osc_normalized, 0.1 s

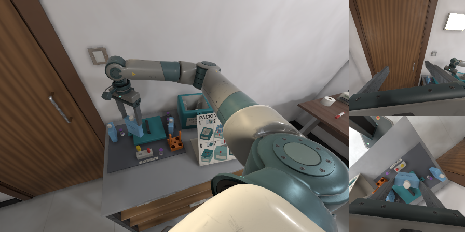R 611 -192 1093, 0 0 -100, 94 35 0, 87. L 436 473 1554, 89 -36 -27, -32 -93 20, 128. Base. Head -40 44. Camera 118 -51 1569, 55 -46 -70, -64 -77 0

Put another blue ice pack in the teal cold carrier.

[0.014, -0.155, 0.009, 0.002, 0.001, 0.059, -0.21, 0.000, 0.000, 0.000, 0.000, 0.000, 0.000, -1.00, 0.000, 0.000, 0.000, 0.000, 0.000]
